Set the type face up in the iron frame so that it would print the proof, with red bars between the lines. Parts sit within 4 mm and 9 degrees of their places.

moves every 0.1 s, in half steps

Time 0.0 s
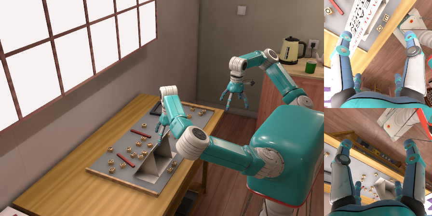C530 R589688597500600500440500420126t500427623i572500623m500572623r428500623e641647646 L504693533500600500560500580126t500573623i573500623m500427623r427500623e524655465

R502498499t500501500i501500499m500499500r499500499 L502498499
Rt500504500i514500493m500495501r486500493
Rt500521505i518500490m500480505r482500490
Rt500532506i518500489m500480505r482500489 L502496499
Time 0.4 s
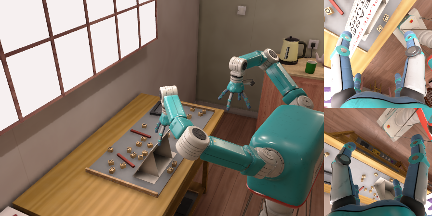C530 R589688597500600500440500420108t500440627i586500616m500561626r414500616e641647646 L504693533501600500560500580126t500573623i573500623m500427623r427500623e524655465

Rt500532504i513500490m500480503r487500490
Rt500530499i510500491m500480501r490500491
Rt500521497i506500494m500480500r494500494
Rt500514496m500480498
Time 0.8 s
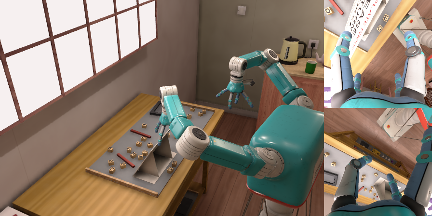C530 R589688597500600500440500420048t500476627i597500607m500537628r403500607e641647646 L504693533501600500560500580126t500573623i573500623m500427623r427500623e524655465

Rt500510496m500480497
Rt500506497m500483496
Rm500488496
hold
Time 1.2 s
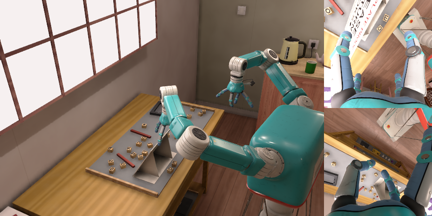C530 R589688597500600500440500420022t500483623i596500608m500518624r404500608e641647646 L504693533501600500560500580126t500573623i573500623m500427623r427500623e524655465

hold
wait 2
R503496498
R503494498
hold
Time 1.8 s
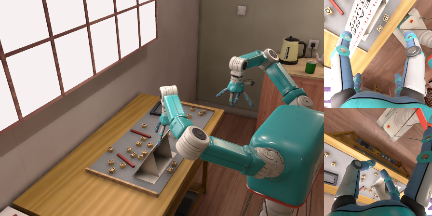C530 R589687597500600500440500420020t500484623i596500608m500517623r404500608e641647646 L504693533501600500560500580126t500573623i573500623m500427623r427500623e524655465

hold
hold
R502494499 L502494499
R502486499e492504505 L502484499e494502499
R503474498e486502507 L502474499e491496501
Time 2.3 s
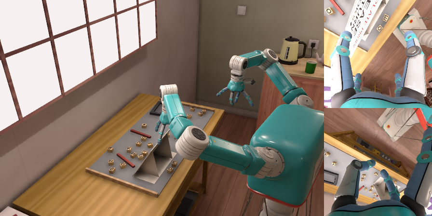C530 R589686597500600500440500420020t500484623i596500608m500517623r404500608e640647646 L504692533500600500560500580126t500573623i573500623m500427623r427500623e524655465

R502464499e487492506 L502466499e493486500
R502456499e489482502 L503456498e494478502
R502448499e490476499 L503446498501500502500e497472502
R502448499e492474498 L502446499e498470504
